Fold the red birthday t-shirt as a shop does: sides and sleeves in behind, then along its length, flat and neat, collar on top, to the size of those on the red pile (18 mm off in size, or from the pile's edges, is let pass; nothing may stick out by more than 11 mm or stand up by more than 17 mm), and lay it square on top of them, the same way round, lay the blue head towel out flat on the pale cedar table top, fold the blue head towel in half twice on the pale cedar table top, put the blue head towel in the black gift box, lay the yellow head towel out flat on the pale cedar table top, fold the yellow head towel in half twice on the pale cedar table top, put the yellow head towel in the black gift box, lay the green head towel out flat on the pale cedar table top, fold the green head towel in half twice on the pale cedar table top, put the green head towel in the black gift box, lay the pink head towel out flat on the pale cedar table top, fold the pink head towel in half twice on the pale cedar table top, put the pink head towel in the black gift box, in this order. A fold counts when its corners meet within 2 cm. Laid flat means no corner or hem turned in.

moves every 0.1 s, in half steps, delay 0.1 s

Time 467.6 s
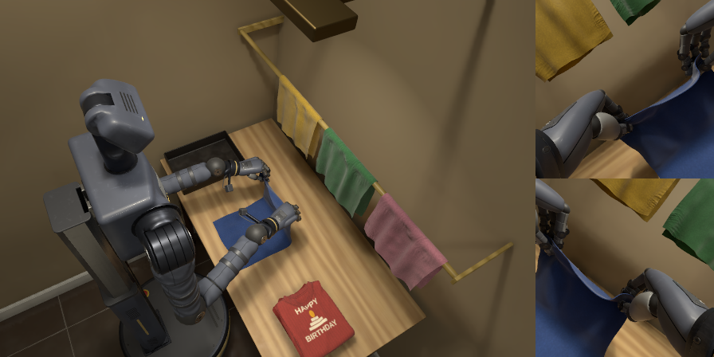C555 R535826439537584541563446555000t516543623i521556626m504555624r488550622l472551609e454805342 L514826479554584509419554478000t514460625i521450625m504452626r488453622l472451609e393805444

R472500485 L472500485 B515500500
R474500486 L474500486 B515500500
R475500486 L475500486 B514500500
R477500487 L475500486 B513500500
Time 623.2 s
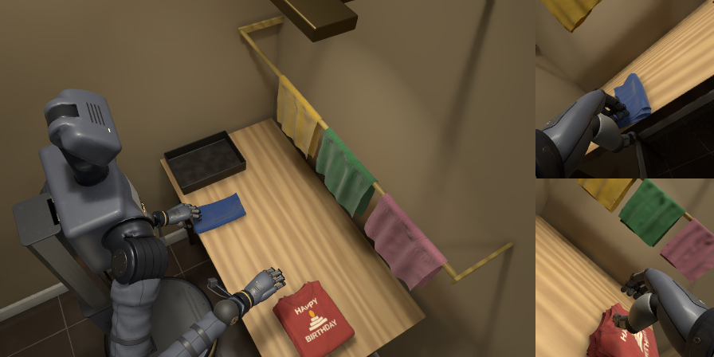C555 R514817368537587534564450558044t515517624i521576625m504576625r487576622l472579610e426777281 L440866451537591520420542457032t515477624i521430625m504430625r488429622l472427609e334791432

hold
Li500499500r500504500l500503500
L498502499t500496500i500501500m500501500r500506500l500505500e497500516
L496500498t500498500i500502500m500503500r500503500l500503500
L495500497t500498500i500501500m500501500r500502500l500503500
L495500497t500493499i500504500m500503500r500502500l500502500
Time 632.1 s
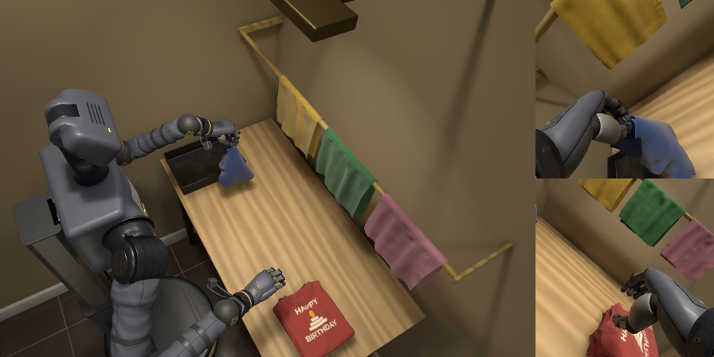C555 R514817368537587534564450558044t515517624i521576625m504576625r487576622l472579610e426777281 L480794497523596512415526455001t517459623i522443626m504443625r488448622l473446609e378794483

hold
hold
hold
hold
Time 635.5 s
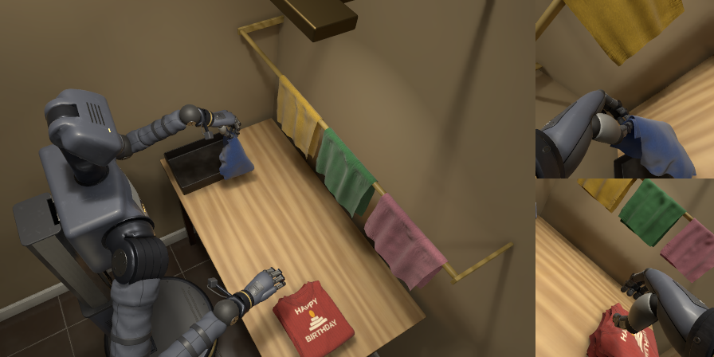C555 R514817368537587534564450558044t515517624i521576625m504576625r487576622l472579610e426777281 L481793510524596512415527455001t517459623i522443626m504443625r488448622l473446609e378790489

L504494544
L507494543501500498500
L507496543
L507498543501500498500
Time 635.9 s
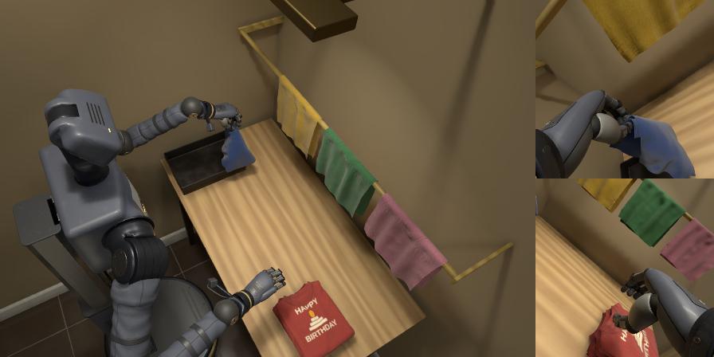C555 R514817368537587534564450558044t515517624i521576625m504576625r487576622l472579610e426777281 L482792518524596513415528455001t517459623i522443626m504443625r488448622l473446609e378788492

L507498543
L508498544
L509498542501500498500
L509498542
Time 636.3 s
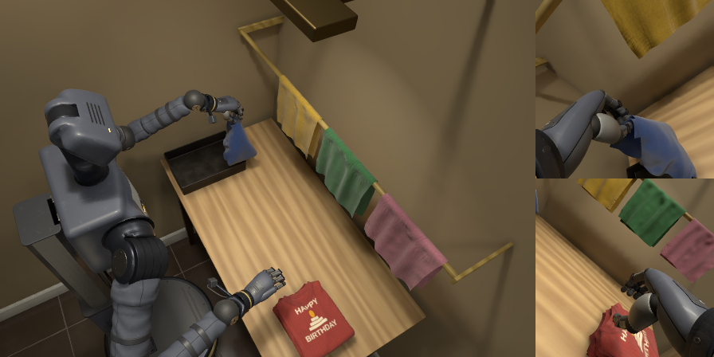C555 R514817368537587534564450558044t515517624i521576625m504576625r487576622l472579610e426777281 L483791528525596513415528455001t517459623i522443626m504443625r488448622l473446609e380785496

L509500542503500499500
L510500544
L510500544501500498500
L512498545
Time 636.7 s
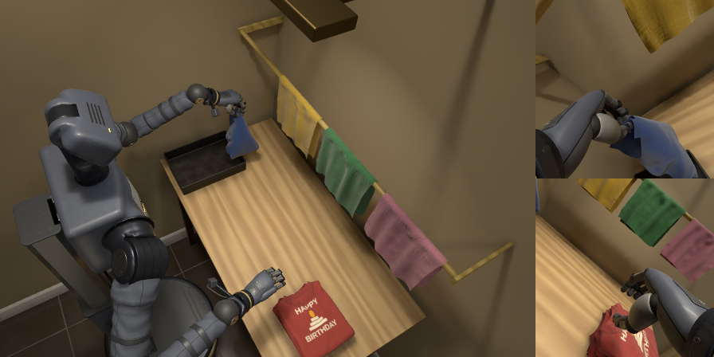C555 R514817368537587534564450558044t515517624i521576625m504576625r487576622l472579610e426777281 L485791536526596514415529455001t517459623i522443626m504443625r488448622l473446609e382783498

L515500544501500498500
L515500543502500496500
L516500541
L515500538
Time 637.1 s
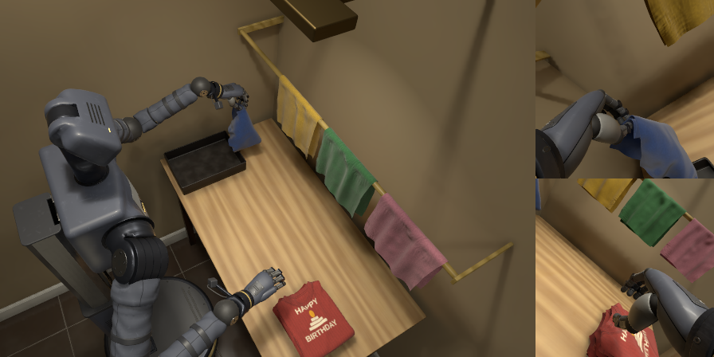C555 R514817368537587534564450558044t515517624i521576625m504576625r487576622l472579610e426777281 L489791547528595514416531455001t517459623i522443626m504443625r488448622l473446609e386780501

L516500536501500498500
L519502535
L521506532503500499500
L522512532
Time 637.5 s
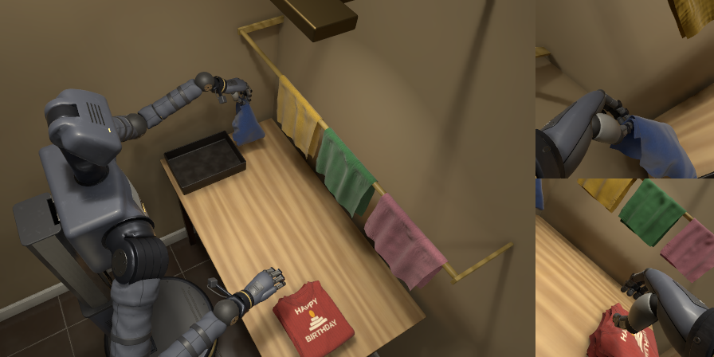C555 R514817368537587534564450558044t515517624i521576625m504576625r487576622l472579610e426777281 L492792554528595514416532456001t517458623i522443626m504443625r488448622l473446609e390777503

L525522532501498498500
L526530530
L523536526501500498500
L515538520
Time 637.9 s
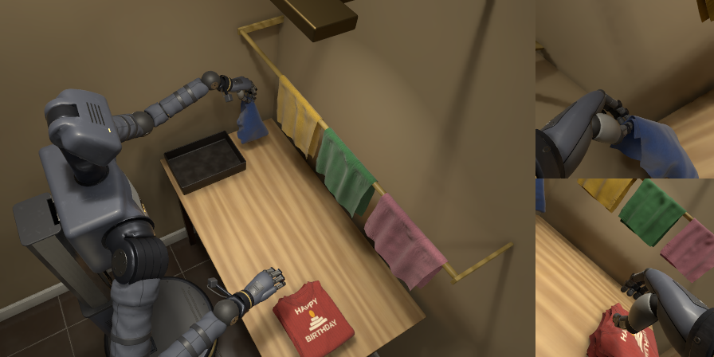C555 R514817368537587534564450558044t515517624i521576625m504576625r487576622l472579610e426777281 L498797562529595515417533455001t517458623i522443626m504443625r488448622l473446609e398775503

L507538512502500496500
L501538503
L493538497
L490534493502500501500
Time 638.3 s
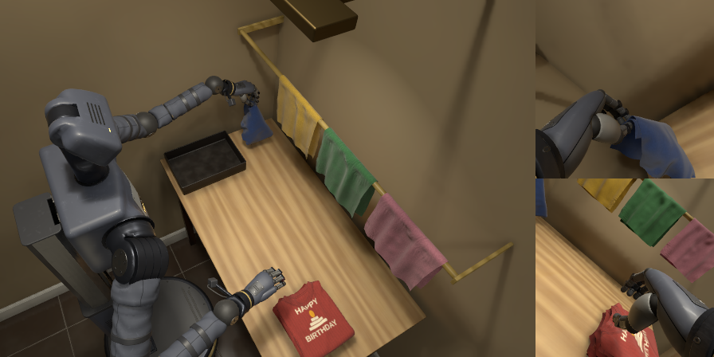C555 R514817368537587534564450558044t515517624i521576625m504576625r487576622l472579610e426777281 L499805564530594516417534456001t517458623i522443626m504443625r488448622l473446609e399776501

L487530494
L487524494
L489516495
L495508497
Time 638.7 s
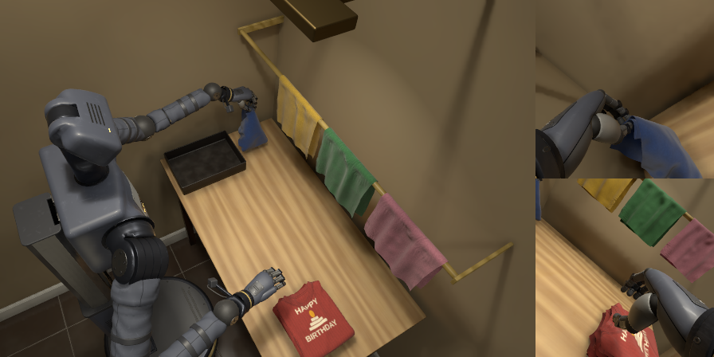C555 R514817368537587534564450558044t515517624i521576625m504576625r487576622l472579610e426777281 L497811563530594516417534456001t517458623i522443626m504443625r488448622l473446609e397778500

hold
hold
hold
hold
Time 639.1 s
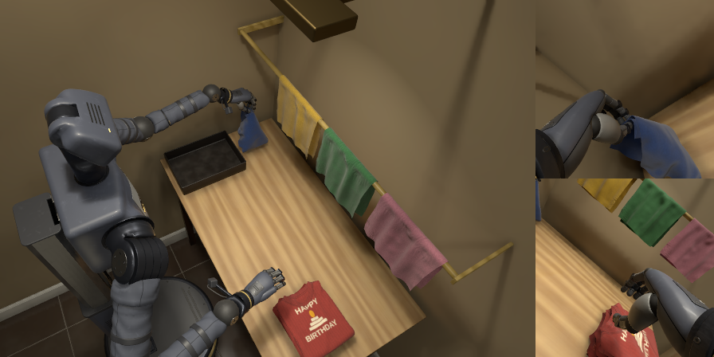C555 R514817368537587534564450558044t515517624i521576625m504576625r487576622l472579610e426777281 L496812563530594516417534456001t517458623i522443626m504443625r488448622l473446609e396779500

hold
L498498499
hold
hold
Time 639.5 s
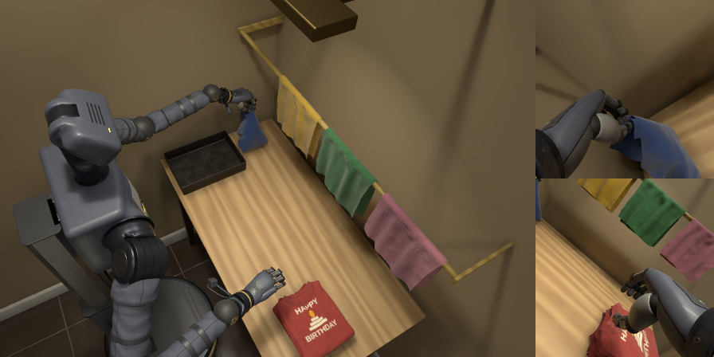C555 R514817368537587534564450558044t515517624i521576625m504576625r487576622l472579610e426777281 L496812562530594516417534456001t517458623i522443626m504443625r488448622l473446609e396779500

hold
hold
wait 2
L495500497
L490500493
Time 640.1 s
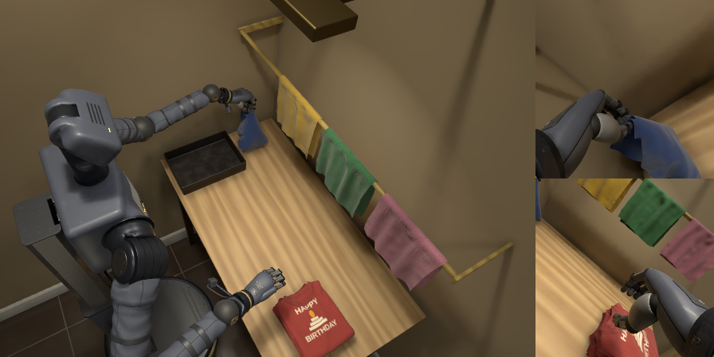C555 R514817368537587534564450558044t515517624i521576625m504576625r487576622l472579610e426777281 L496812562530594516417534456001t517458623i522443626m504443625r488448622l473446609e396779500

L485502491
L479504488497500501500
L473506487
L470508484
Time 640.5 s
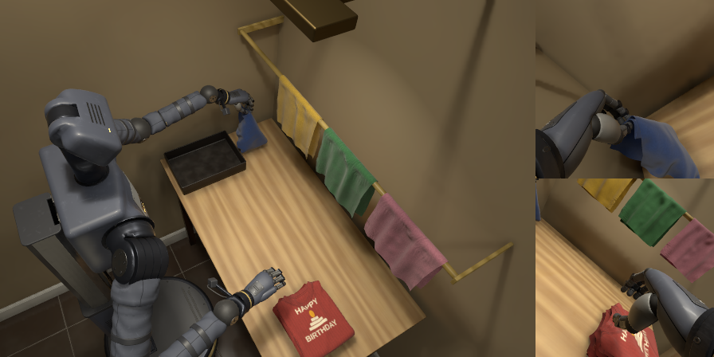C555 R514817368537587534564450558044t515517624i521576625m504576625r487576622l472579610e426777281 L493812561530594516417534456001t517458623i522443626m504443625r488448622l473446609e392780499

L468508483
L469508486499500502500
L469510486
L472512485
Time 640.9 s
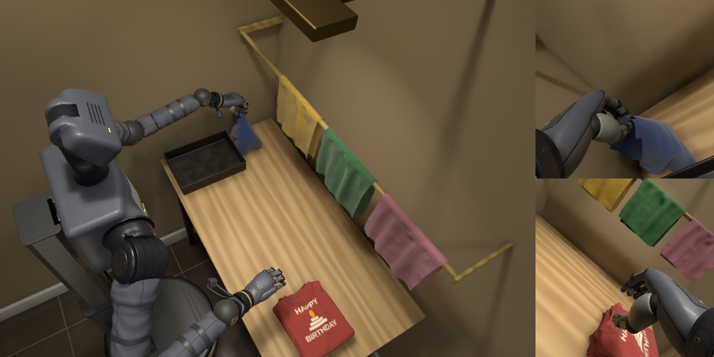C555 R514817368537587534564450558044t515517624i521576625m504576625r487576622l472579610e426777281 L486814557529594515417533455001t517458623i522443626m504443625r488448622l473446609e385783498

L472512485
L472512485499500502500
L474516486498500504500
L474518486
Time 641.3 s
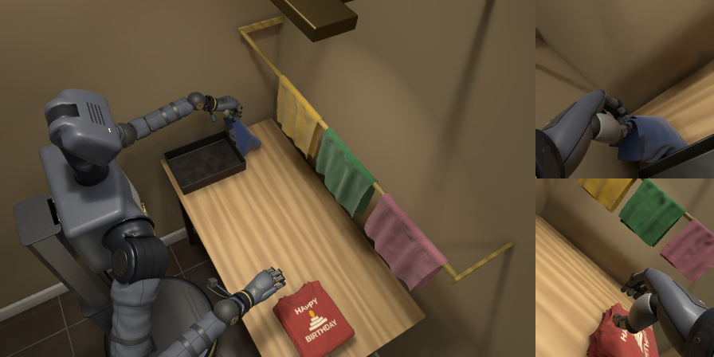C555 R514817368537587534564450558044t515517624i521576625m504576625r487576622l472579610e426777281 L480817554528595515416532455001t517458623i522443626m504443625r488448622l473446609e377785496

L475520486499500502500
L475522488496500503500
L475524488
L475524486499500502500
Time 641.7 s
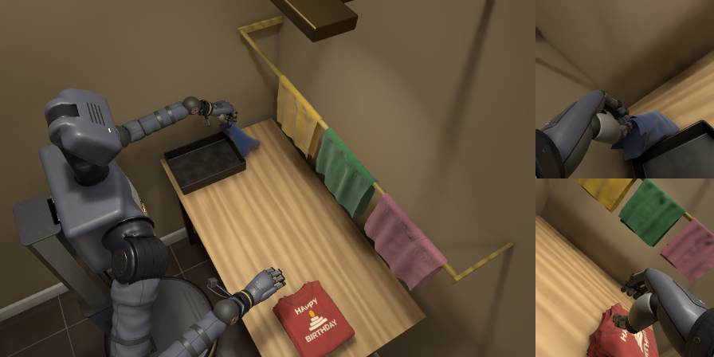C555 R514817368537587534564450558044t515517624i521576625m504576625r487576622l472579610e426777281 L474822551526596513416530455001t517459623i522443626m504443625r488448622l473446609e371786494

L475524486498500504500
L475524486
L476524489499500502500
L477526487499500502500
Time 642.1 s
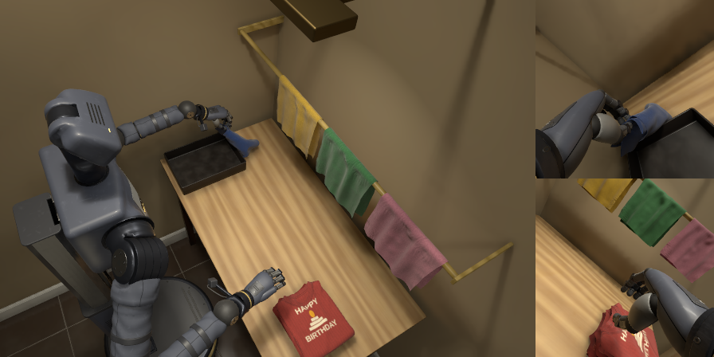C555 R514817368537587534564450558044t515517624i521576625m504576625r487576622l472579610e426777281 L469827548525596513415528455001t517459623i522443626m504443625r488448622l473446609e366787492

L476524489498500504500
L478524490
L479526488498500504500
L479526488
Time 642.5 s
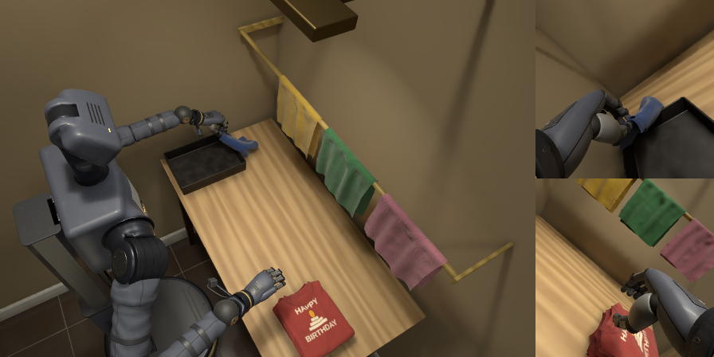C555 R514817368537587534564450558044t515517624i521576625m504576625r487576622l472579610e426777281 L464832546523597512415526454001t517459623i522443626m504443625r488448622l473446609e363788490

L479526488498502504500
L481526489
L482526492498500504500
L485520493
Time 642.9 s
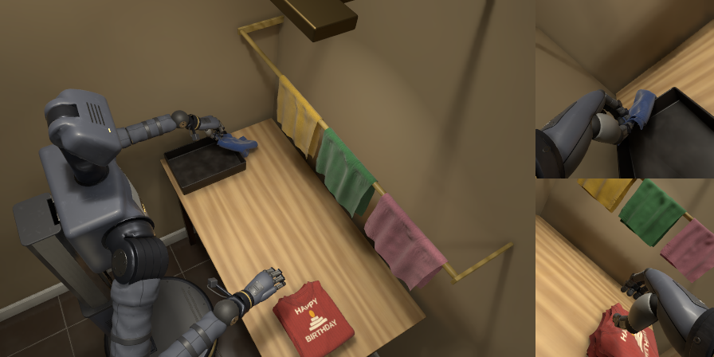C555 R514817368537587534564450558044t515517624i521576625m504576625r487576622l472579610e426777281 L460837543521597511414524455001t517459623i522443626m504443625r488448622l473446609e360788489

L489516495
L494512495499500502500
L496506498
L498500499
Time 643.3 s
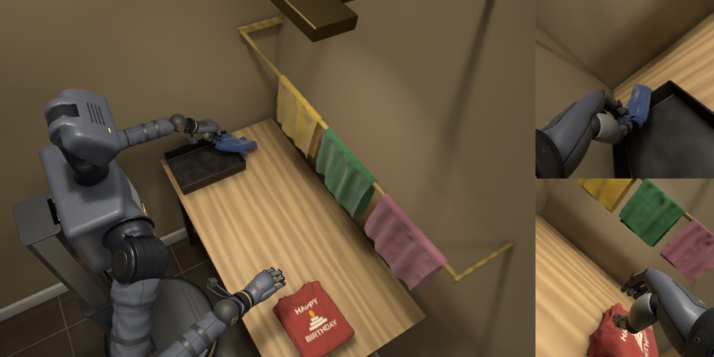C555 R514817368537587534564450558044t515517624i521576625m504576625r487576622l472579610e426777281 L458841542520598510414522454001t517459623i522443626m504443625r488448622l473446609e359788487

hold
hold
L500500500
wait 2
L496502498
L493504497
L487508494
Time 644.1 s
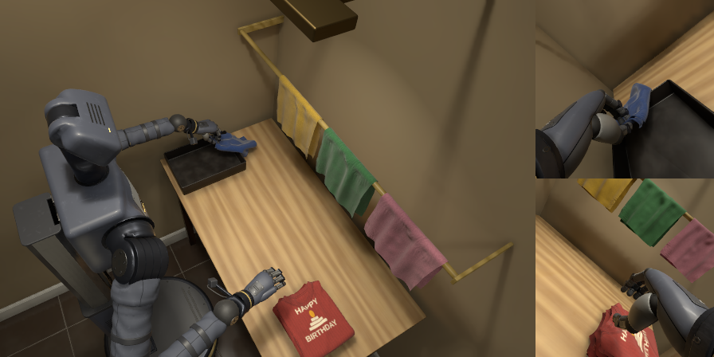C555 R514817368537587534564450558044t515517624i521576625m504576625r487576622l472579610e426777281 L457841542519598510414522454001t517459623i522443626m504443625r488448622l473446609e358788487

L484510492
L481514489
L479514488
L475516486499500502500
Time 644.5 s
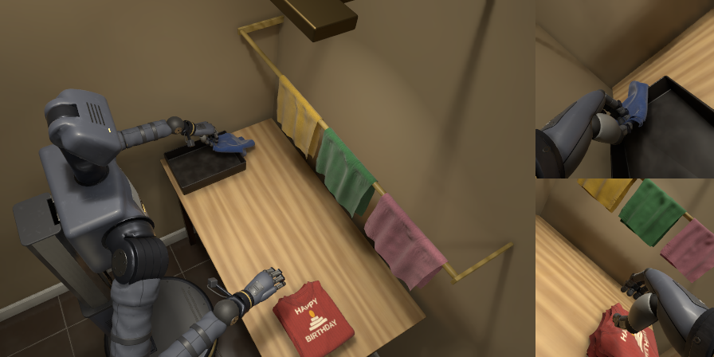C555 R514817368537587534564450558044t515517624i521576625m504576625r487576622l472579610e426777281 L454844540519598510414522454001t517459623i522443626m504443625r488448622l473446609e354788485

L476514489
L475514488
L475512488
L475512486
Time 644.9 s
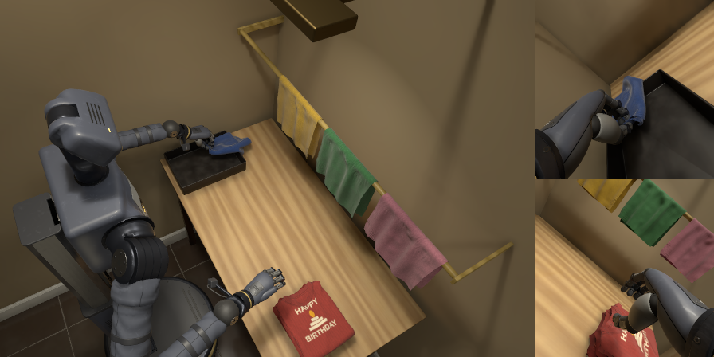C555 R514817368537587534564450558044t515517624i521576625m504576625r487576622l472579610e426777281 L449847537519598510414521454001t517459623i522443626m504443625r488448622l473446609e351788484

L475512486
L474512486
L474510486
L476508489
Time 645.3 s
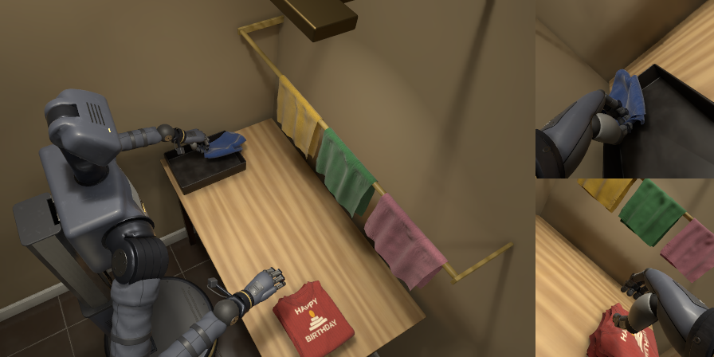C555 R514817368537587534564450558044t515517624i521576625m504576625r487576622l472579610e426777281 L444849535519598510414521454001t517459623i522443626m504443625r488448622l473446609e346787481

L482508492
L485506493
L490504493
hold
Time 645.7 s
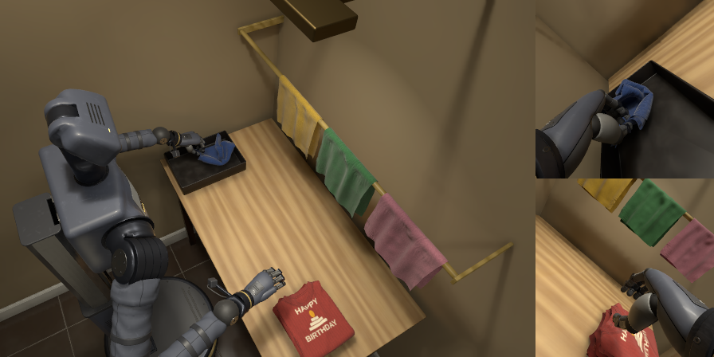C555 R514817368537587534564450558044t515517624i521576625m504576625r487576622l472579610e426777281 L439851532519598510414521454001t517459623i522443626m504443625r488448622l473446609e343786479

hold
hold
hold
L496500498
L493502497
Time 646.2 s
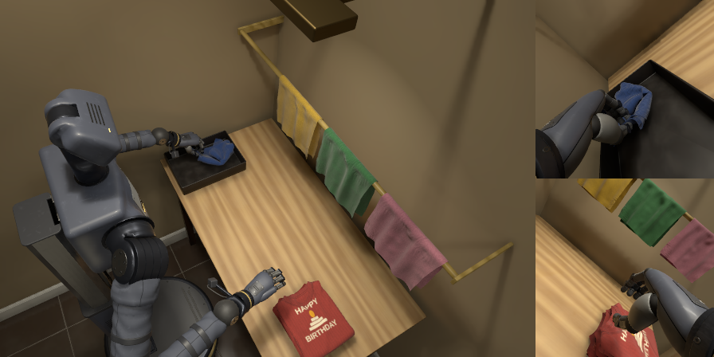C555 R514817368537587534564450558044t515517624i521576625m504576625r487576622l472579610e426777281 L439851532519598510414521454001t517459623i522443626m504443625r488448622l473446609e342786479

L489504495499500502500
L485506493
L480506491
L479508488499500502500
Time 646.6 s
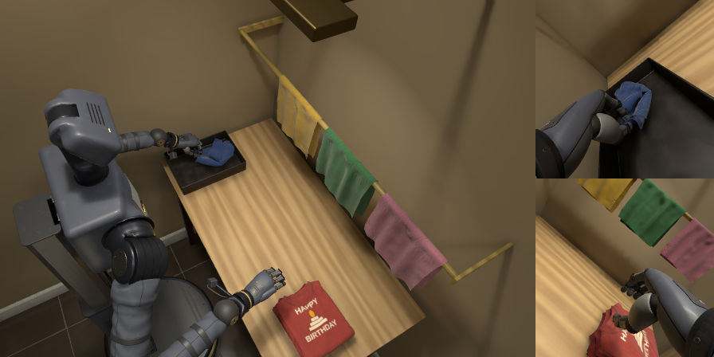C555 R514817368537587534564450558044t515517624i521576625m504576625r487576622l472579610e426777281 L436852530518598509414520454001t517459623i522443626m504443625r488448622l473446609e340785478

L477508487
L477510487499500502500
L476510489
L478510490499500502500
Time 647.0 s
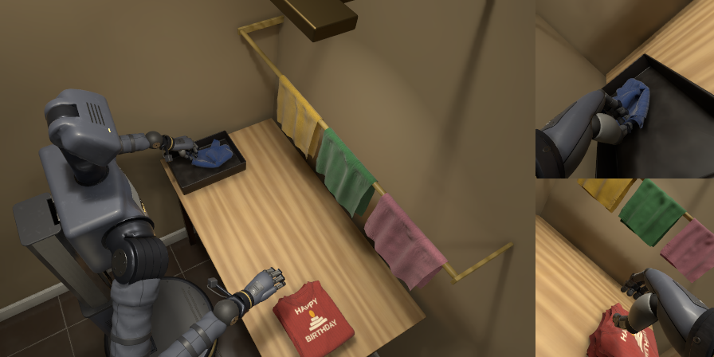C555 R514817368537587534564450558044t515517624i521576625m504576625r487576622l472579610e426777281 L431854528517598509413519454001t517459623i522443626m504443625r488448622l473446609e337785476

L477510487
L479510488499500502500
L481508489
L484506492
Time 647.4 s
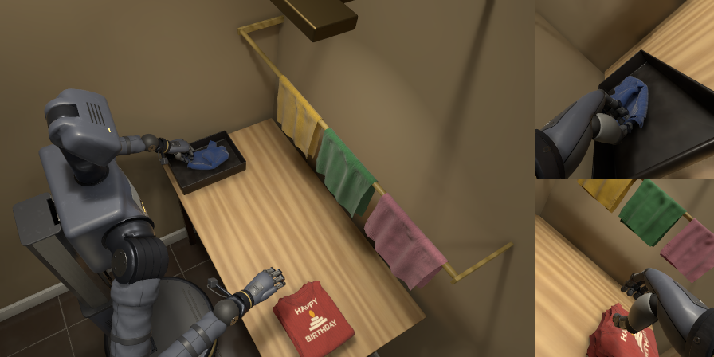C555 R514817368537587534564450558044t515517624i521576625m504576625r487576622l472579610e426777281 L427856526516598508413518454001t517459623i522443626m504443625r488448622l473446609e334783475

L487506494
L491506496499500502500
hold
L498500499
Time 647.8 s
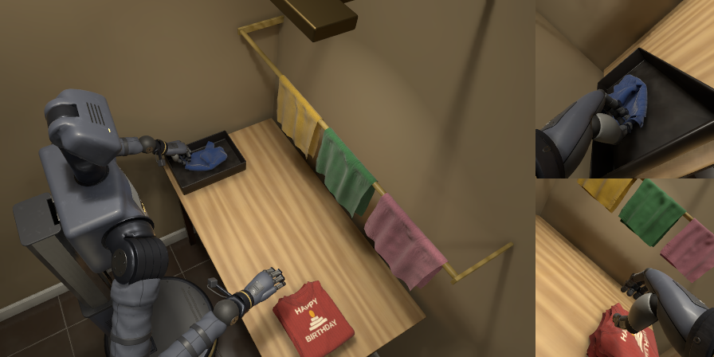C555 R514817368537587534564450558044t515517624i521576625m504576625r487576622l472579610e426777281 L424857524515599508413517454001t517459623i522443626m504443625r488448622l473446609e332782474

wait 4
L502494501
L502488501501500498500
L504482502
L506476501502502496500
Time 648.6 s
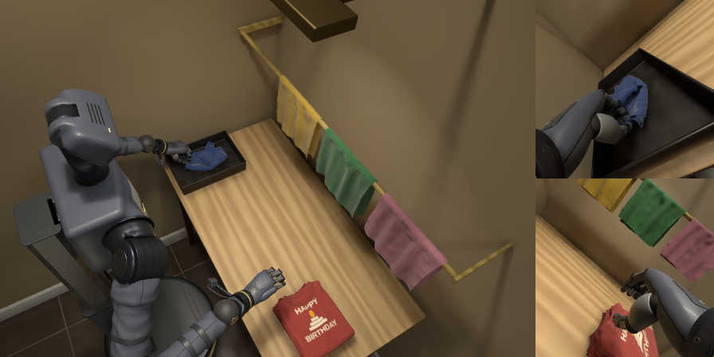C555 R514817368537587534564450558044t515517624i521576625m504576625r487576622l472579610e426777281 L424856524516598508413518454001t517459623i522443626m504443625r488448622l473446609e331782474

L508470502504502497500
L509468504502500496500
L511466505503500495500
L513464506503500495500
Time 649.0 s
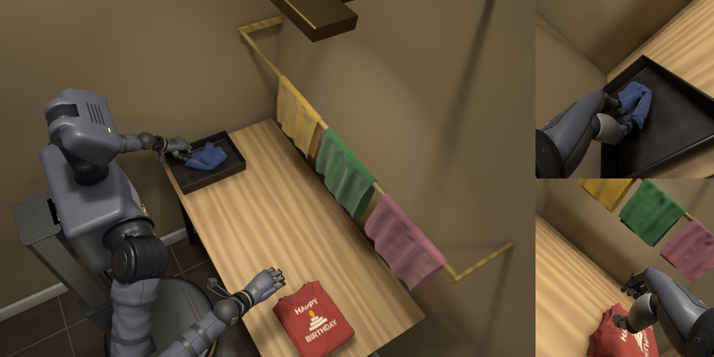C555 R514817368537587534564450558044t515517624i521576625m504576625r487576622l472579610e426777281 L426849525518598510413521454001t517459623i522443626m504443625r488448622l473446609e330781474

L513466506502500496500
L515466507502500496500
L515468505503500495500
L515468505
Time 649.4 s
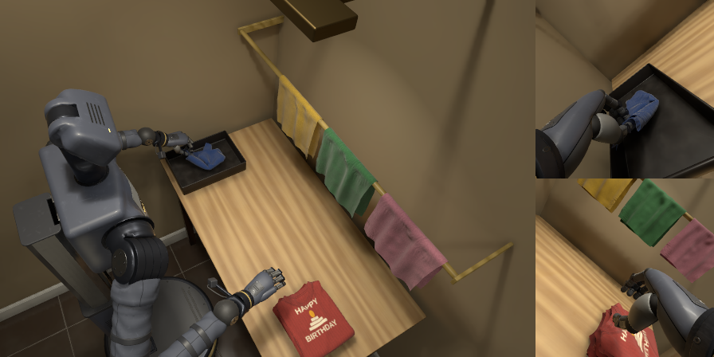C555 R514817368537587534564450558044t515517624i521576625m504576625r487576622l472579610e426777281 L429842526522597512414524455001t517459623i522443626m504443625r488448622l473446609e330780474

L515468507502500496500
L518468508503500495500
L518470508503500495500
L520470509502500496500
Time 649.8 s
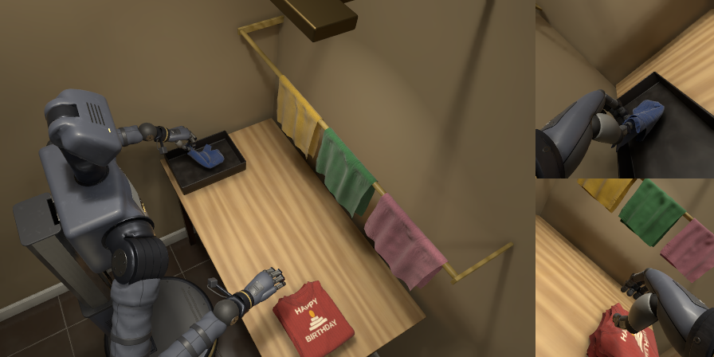C555 R514817368537587534564450558044t515517624i521576625m504576625r487576622l472579610e426777281 L433835528525596513415528455001t517458623i522443626m504443625r488448622l473446609e331781476

L520470509502500496500
L522470510502500496500
L522470510502500496500
L522472510504500495500
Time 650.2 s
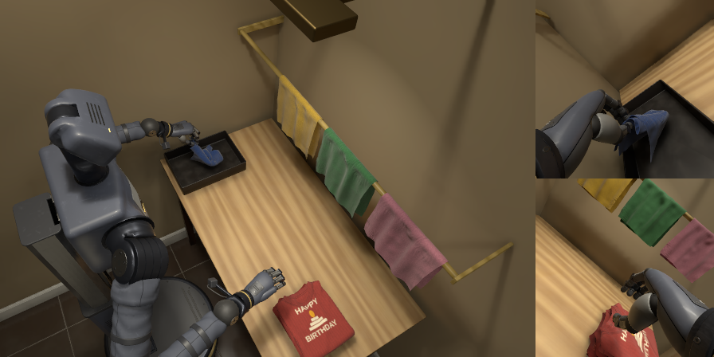C555 R514817368537587534564450558044t515517624i521576625m504576625r487576622l472579610e426777281 L437829530527595514416531456001t517458623i522443626m504443625r488448622l473446609e333781477

L520476509
L516480508502500496500
L515484507
L511490505
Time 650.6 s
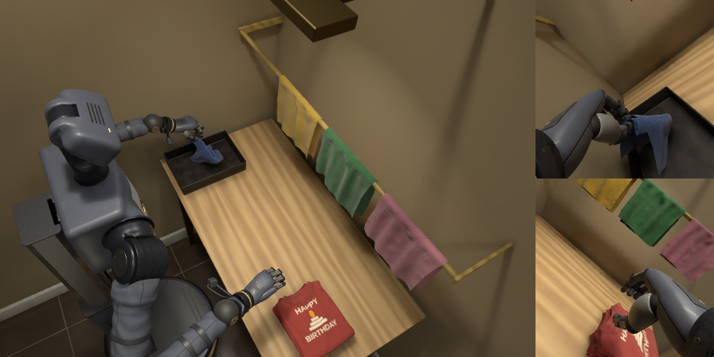C555 R514817368537587534564450558044t515517624i521576625m504576625r487576622l472579610e426777281 L442824532530594516417534456001t517458623i522443626m504443625r488448622l473446609e336782479

hold
L500498500
L500498500
hold
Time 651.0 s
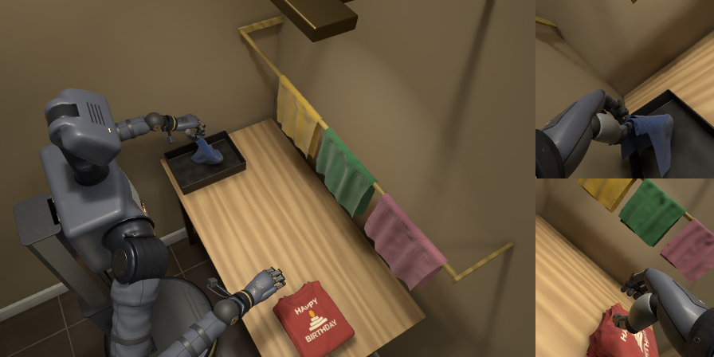C555 R514817368537587534564450558044t515517624i521576625m504576625r487576622l472579610e426777281 L443823533530594516417534456001t517458623i522443626m504443625r488448622l473446609e336782480

hold
hold
hold
hold
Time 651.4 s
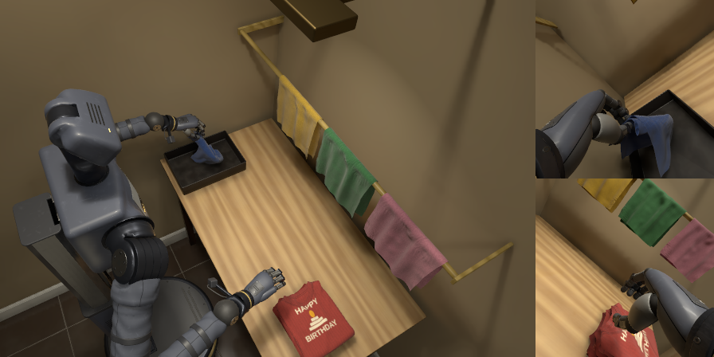C555 R514817368537587534564450558044t515517624i521576625m504576625r487576622l472579610e426777281 L443823533530594516417534456001t517458623i522443626m504443625r488448622l473446609e336782480

Le501506494
Le510520478
Le520536461
Le529544452
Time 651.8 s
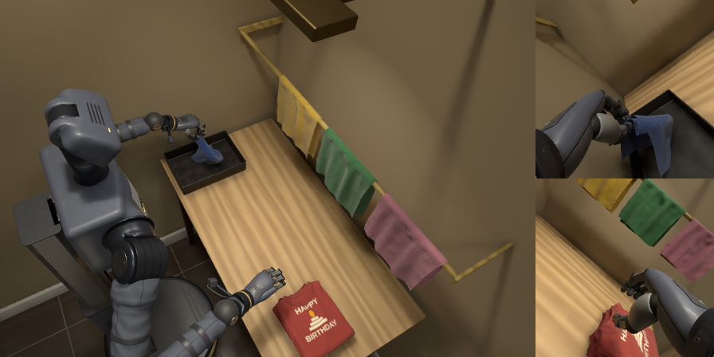C555 R514817368537587534564450558044t515517624i521576625m504576625r487576622l472579610e426777281 L443823533530594516417534456001t517458623i522443626m504443625r488448622l473446609e339786476

Le535546448
Le542544447
Le549542448
Le541530460
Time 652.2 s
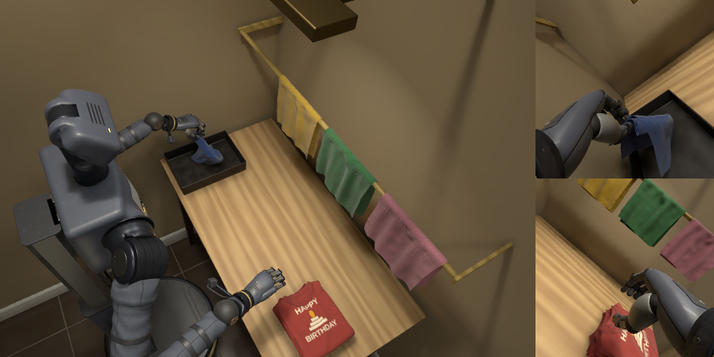C555 R514817368537587534564450558044t515517624i521576625m504576625r487576622l472579610e426777281 L443823533530594516417534456001t517458623i522443626m504443625r488448622l473446609e345793467

hold
hold
hold
hold
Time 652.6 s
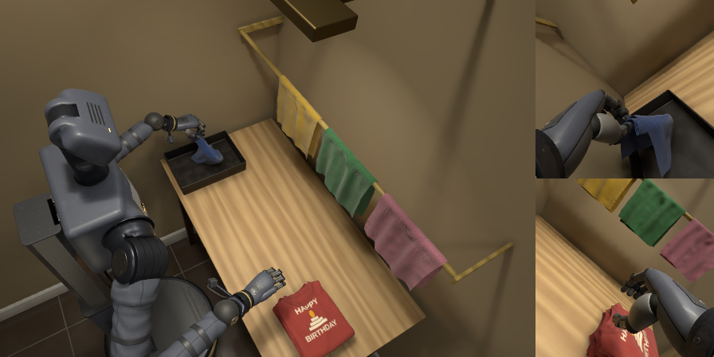C555 R514817368537587534564450558044t515517624i521576625m504576625r487576622l472579610e426777281 L443823533530594516417534456001t517458623i522443626m504443625r488448622l473446609e350797462

hold
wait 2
L500492500501500498500
L502482501
L504470502501500498500
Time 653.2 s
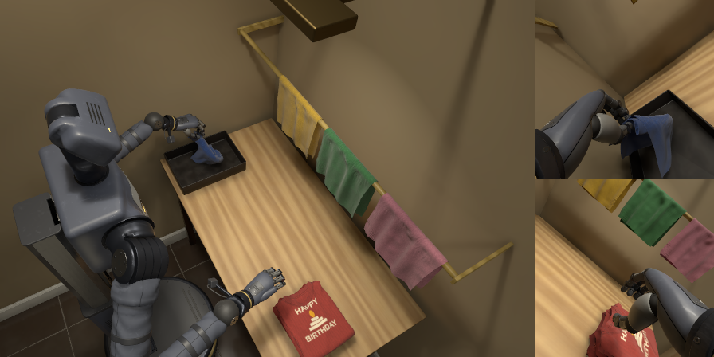C555 R514817368537587534564450558044t515517624i521576625m504576625r487576622l472579610e426777281 L443822533531594516417535457001t517458623i522443626m504443625r488448622l473446609e350797463

L508462502502500496500
L512454499503500495500
L514448498503500495500
L515448496503500495500
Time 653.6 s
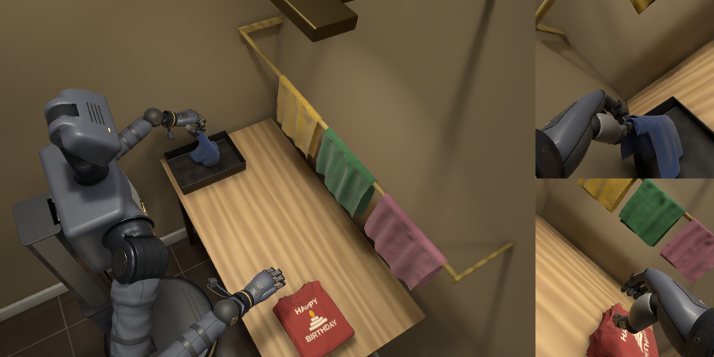C555 R514817368537587534564450558044t515517624i521576625m504576625r487576622l472579610e426777281 L445813533533593518418538457001t517458623i522443626m504443625r488448622l473446609e351797465

L516450494503500495500
L517454492503500495500e519508502
L519456491503500495500
L522456486502500496500
